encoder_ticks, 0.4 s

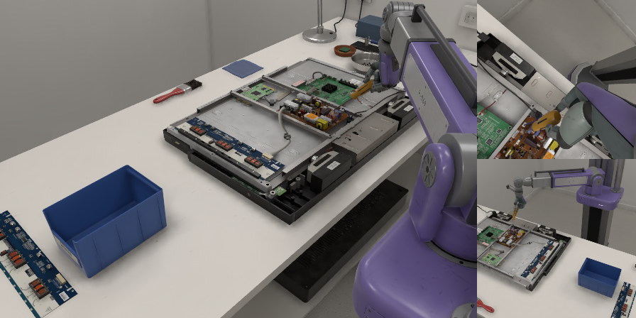R joints 48 94 119 3 -90 132, 498 -464 1003, 67 -1 -74, -74 0 -67, 3, tips 16 29 122, 17 61 122, 7 33 70, -8 29 64, -18 31 57. Torso joints 689. Camera -45 626 1596, 57 -56 -59, -71 -70 -2
2598,3113,119,2086,1024,3553,3,16,29,122,17,61,122,7,33,70,-8,29,64,-18,31,57,689

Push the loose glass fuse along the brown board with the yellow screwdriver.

2599,3114,118,2087,1024,3552,0,20,61,107,22,29,108,7,33,71,-8,29,64,-17,31,57,689
